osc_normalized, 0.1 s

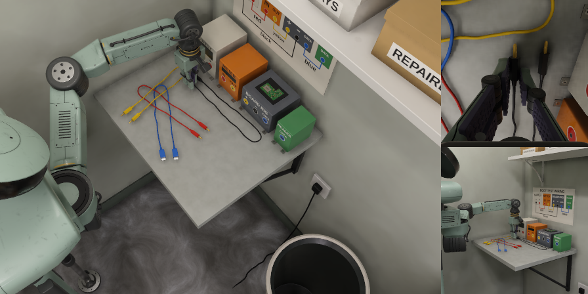R 749 241 34, 1 0 -100, 99 11 1, 11. Base. Camera 236 -541 1196, 32 39 -86, 80 -60 3

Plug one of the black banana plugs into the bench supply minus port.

[0.003, 0.014, 0.077, 0.000, -0.003, -0.083, 1.00, 0.000, 0.000, 0.000]
